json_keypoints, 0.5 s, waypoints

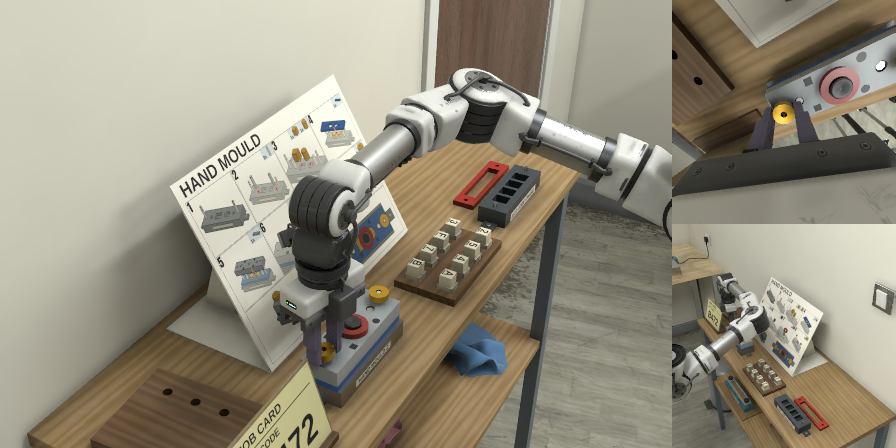R 580 447 82, 0 0 -100, -12 -99 0, 27. Camera 8 1189 894, 50 -67 -55, -81 -59 -1
{"arm": {"points": [580.4, 447.1, 201.9, 583.4, 470.7, 81.9, 577.5, 423.7, 81.8]}}

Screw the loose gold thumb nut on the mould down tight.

{"arm": {"points": [580.4, 446.8, 200.8, 598.7, 458.3, 80.9, 562.2, 436.1, 80.8]}}
